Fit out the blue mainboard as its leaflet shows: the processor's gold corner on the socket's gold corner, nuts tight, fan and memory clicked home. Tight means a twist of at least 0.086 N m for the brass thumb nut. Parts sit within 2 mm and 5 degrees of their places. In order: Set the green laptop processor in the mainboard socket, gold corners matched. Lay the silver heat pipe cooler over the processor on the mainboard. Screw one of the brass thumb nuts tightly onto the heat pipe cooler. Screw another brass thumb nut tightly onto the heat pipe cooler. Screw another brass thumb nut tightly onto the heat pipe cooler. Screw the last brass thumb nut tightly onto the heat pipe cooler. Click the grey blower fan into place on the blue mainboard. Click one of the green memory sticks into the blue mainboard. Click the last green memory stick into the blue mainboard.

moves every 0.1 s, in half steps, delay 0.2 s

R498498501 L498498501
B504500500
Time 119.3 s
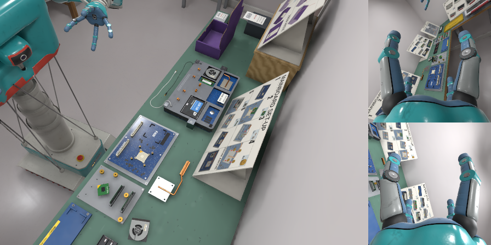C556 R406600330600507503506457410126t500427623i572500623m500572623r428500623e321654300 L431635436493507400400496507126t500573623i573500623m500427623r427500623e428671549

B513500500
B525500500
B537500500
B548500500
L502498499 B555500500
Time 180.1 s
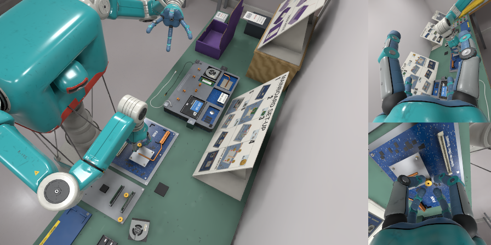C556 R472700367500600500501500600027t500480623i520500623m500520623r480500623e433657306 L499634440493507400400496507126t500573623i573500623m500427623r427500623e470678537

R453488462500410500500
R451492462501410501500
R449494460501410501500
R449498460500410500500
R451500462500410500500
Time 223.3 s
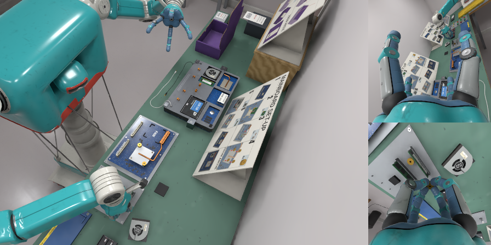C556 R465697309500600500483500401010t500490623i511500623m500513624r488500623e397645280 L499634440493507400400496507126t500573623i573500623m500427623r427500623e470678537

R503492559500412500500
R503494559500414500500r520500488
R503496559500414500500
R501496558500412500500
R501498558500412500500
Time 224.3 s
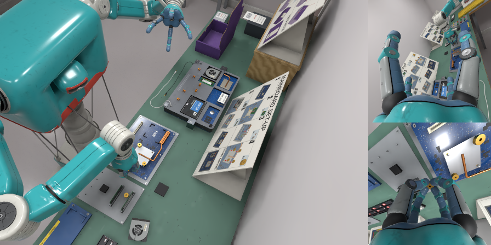C556 R467696341501600499600499493009t500490624i511500623m500513623r488500623e415646288 L499634440493507400400496507126t500573623i573500623m500427623r427500623e470678537

R501510550500418500500
R501512541500428500500
R500514528500448500500
R499512516500472500500
R499508507500488500500
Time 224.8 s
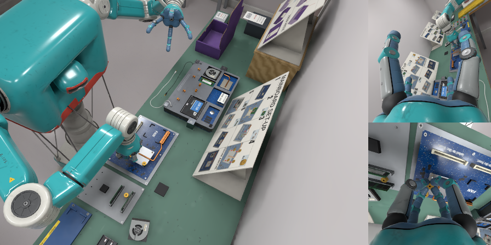C556 R467699354501600499578500563009t500490624i511500623m500513623r488500623e424648295 L499634440493507400400496507126t500573623i573500623m500427623r427500623e470678537

hold
hold
R499498499
hold
hold
hold
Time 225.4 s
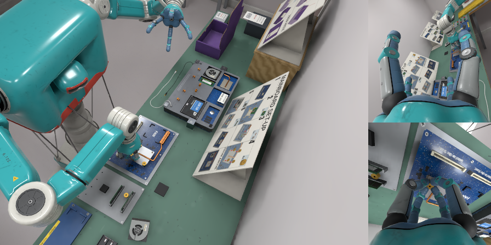C556 R467701356501600499572500569009t500490624i511500623m500513623r488500623e425649296 L499634440493507400400496507126t500573623i573500623m500427623r427500623e470678537

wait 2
R496500499501498501500
R494504497503496503500
R497504497
R500504500
R499504501
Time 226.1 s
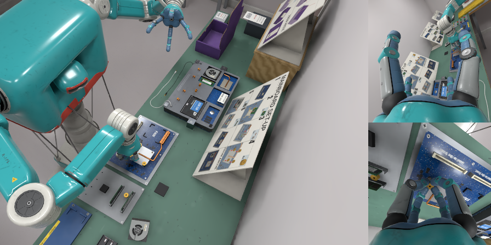C556 R467702355500600501571500571009t500490624i511500623m500513623r488500623e424650295 L499634440493507400400496507126t500573623i573500623m500427623r427500623e470678537

R499504501
R499502501
R499502501500508500500
R499502501500548500500
R497500500500590500500
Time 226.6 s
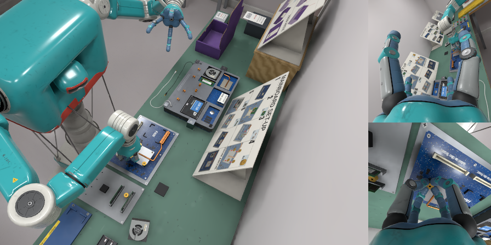C556 R467704355500600501571500570009t500490624i511500623m500512623r488500623e424651296 L499634440493507400400496507126t500573623i573500623m500427623r427500623e470678537

R497500500500610500500
R497500500501614501500
R497500500500616503500
R497500500499618501500
R496500499499616501500
